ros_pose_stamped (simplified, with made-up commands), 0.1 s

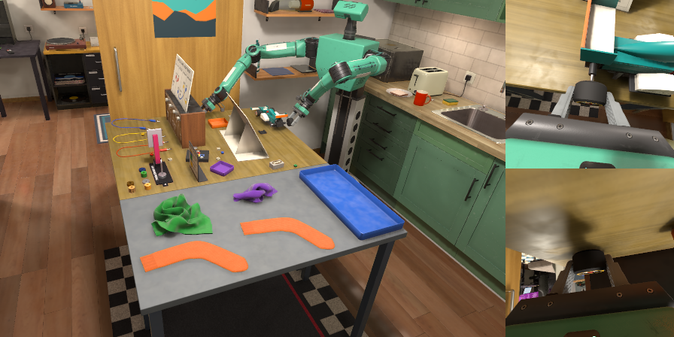R 795 -589 21, 70 -31 -64, 40 92 0, 51. L 447 -84 47, 58 -25 -77, -40 -92 0, 51. Base. Camera 2180 1169 954, -64 -57 -51, -69 72 6
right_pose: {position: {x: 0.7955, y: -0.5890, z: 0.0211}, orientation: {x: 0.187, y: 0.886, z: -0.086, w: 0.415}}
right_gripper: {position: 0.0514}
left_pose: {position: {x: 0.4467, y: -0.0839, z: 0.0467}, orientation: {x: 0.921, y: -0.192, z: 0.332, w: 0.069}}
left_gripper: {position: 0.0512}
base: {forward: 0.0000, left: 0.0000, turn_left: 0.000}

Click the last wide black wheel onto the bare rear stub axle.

right_pose: {position: {x: 0.7866, y: -0.5839, z: 0.0469}, orientation: {x: 0.189, y: 0.893, z: -0.082, w: 0.401}}
right_gripper: {position: 0.0416}
left_pose: {position: {x: 0.4466, y: -0.0837, z: 0.0469}, orientation: {x: 0.921, y: -0.192, z: 0.332, w: 0.069}}
left_gripper: {position: 0.0414}
